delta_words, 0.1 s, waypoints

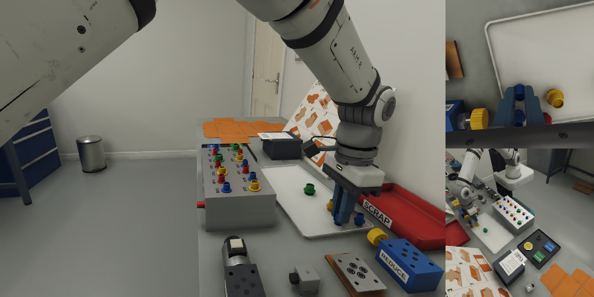R 247 284 391, 0 100 -1, -11 1 99, 12. Base. Camera 1114, 0 34 94, 100 -1 0

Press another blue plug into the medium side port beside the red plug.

R tipaway 1 close 12 B500500500
